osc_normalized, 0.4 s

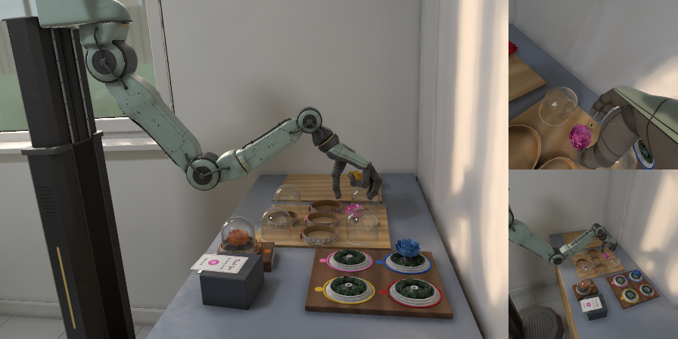R 741 106 102, 0 -1 -100, 100 7 0, 72, tips 19 10 149, 31 101 150, 8 101 150, -13 48 79. Base. Camera 750 -1186 550, -22 94 -27, 97 21 -8

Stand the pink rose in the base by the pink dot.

[-0.010, 0.012, -0.077, 0.000, 0.000, 0.000, -0.26, 0.000, 0.000, 0.000, 0.000, 0.000, 0.000, 0.000, 0.000, 0.000, 0.000, 0.000, 0.000, 0.000, 0.000, 0.000]
